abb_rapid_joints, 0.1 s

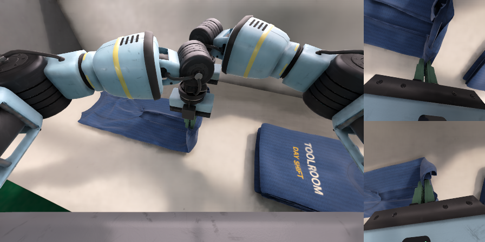R joints 117 13 -89 69 -95 90 71, 612 -71 938, 9 -3 -100, -27 -96 1, 4. L joints 117 9 -89 93 -89 91 -111, 461 -26 938, -1 0 -100, -25 -97 0, 5. Torso joints 405. Base. Head 0 52. Camera 189 0 1303, 62 0 -79, 0 -100 0
T_ROB_R: MoveAbsJ [117.0,13.4,-88.7,68.6,-95.4,90.0,70.7], vmax, fine, tool0;
T_ROB_R: g_MoveTo 4.3;
T_ROB_L: MoveAbsJ [117.3,9.2,-89.0,92.5,-89.2,91.0,-111.0], vmax, fine, tool0;
T_ROB_L: g_MoveTo 4.8;
Set_torso [404.8];
Set_base [0.0,0.0,0.0];
Set_head [0.0,52.0];

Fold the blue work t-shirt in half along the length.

T_ROB_R: MoveAbsJ [119.0,13.3,-87.7,68.5,-94.1,92.3,70.6], vmax, fine, tool0;
T_ROB_R: g_MoveTo 3.1;
T_ROB_L: MoveAbsJ [119.5,8.9,-87.2,92.3,-87.1,93.2,-110.8], vmax, fine, tool0;
T_ROB_L: g_MoveTo 4.3;
